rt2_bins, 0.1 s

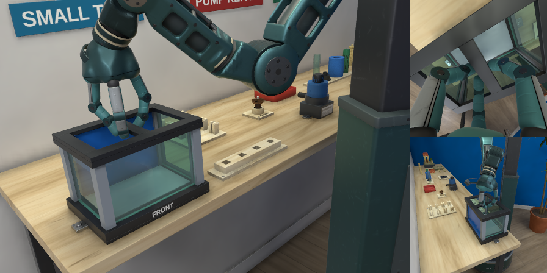R 32 471 1003, 0 -4 -100, -44 -90 4, 20, tips 0 -14 152, 23 13 153, -13 8 150. Base. Camera -608 411 1238, 92 -12 -38, -16 -99 -6

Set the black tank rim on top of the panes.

0 128 128 128 128 128 128 217 127 122 130 141 138 134 122 125 129 128 128 128
